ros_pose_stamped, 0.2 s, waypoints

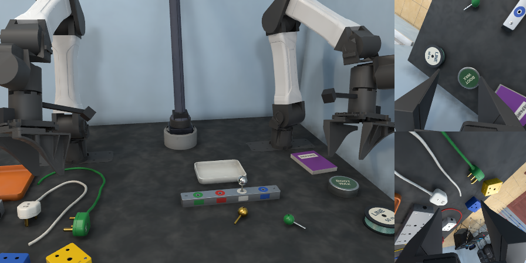R 334 -298 113, 45 -2 -89, 60 75 28, 75. L 346 324 109, 38 -14 -92, -89 -34 -31, 75. Camera 969 -110 439, -91 15 -38, 16 99 1
right_pose: {position: {x: 0.3341, y: -0.2976, z: 0.1126}, orientation: {x: 0.347, y: 0.910, z: 0.073, w: 0.217}}
right_gripper: {position: 0.0750}
left_pose: {position: {x: 0.3457, y: 0.3237, z: 0.1093}, orientation: {x: -0.795, y: 0.570, z: -0.197, w: 0.056}}
left_gripper: {position: 0.0750}

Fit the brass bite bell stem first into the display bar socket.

left_pose: {position: {x: 0.3467, y: 0.3175, z: 0.1096}, orientation: {x: -0.782, y: 0.589, z: -0.198, w: 0.059}}
left_gripper: {position: 0.0680}
